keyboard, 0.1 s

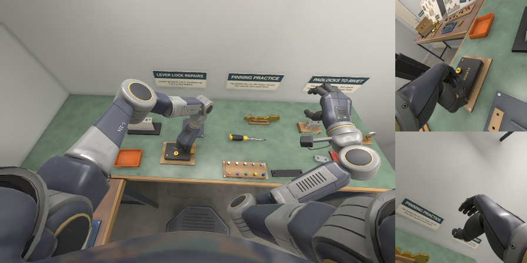R 382 385 356, 8 64 76, 7 -77 64, 50, tips 15 14 124, 21 79 126, 4 79 125, -12 80 122, -28 82 109. L -61 687 351, 0 100 0, 65 0 76, 6, tips 17 -32 106, 18 -62 107, 6 -43 74, -10 -40 66, -21 -39 60. Base. Head 3 58. Camera 739, 0 85 53, 100 0 0

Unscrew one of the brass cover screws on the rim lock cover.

L> f2
